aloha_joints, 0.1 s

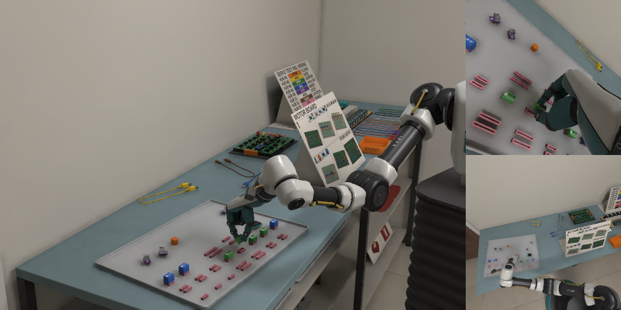R joints 51 4 63 -33 -96 67, 616 -366 51, 0 0 -100, 23 -97 0, 2, tips 15 35 124, 17 58 125, 7 44 66, -10 41 58, -21 40 53. Torso joints 280. Base. Camera 1526 628 722, -63 -71 -31, -75 66 0
[0.899, 0.068, 1.094, -0.581, -1.683, 1.165, 0.02, 0.015, 0.035, 0.124, 0.017, 0.058, 0.125, 0.007, 0.044, 0.066, -0.010, 0.041, 0.058, -0.021, 0.040, 0.053, 0.280, 0.000, 0.000, 0.000]

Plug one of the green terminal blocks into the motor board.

[0.952, 0.138, 1.123, -0.502, -1.737, 1.091, 0.00, 0.017, 0.049, 0.120, 0.018, 0.045, 0.120, 0.006, 0.044, 0.064, -0.010, 0.041, 0.058, -0.021, 0.041, 0.052, 0.280, 0.000, 0.000, 0.000]
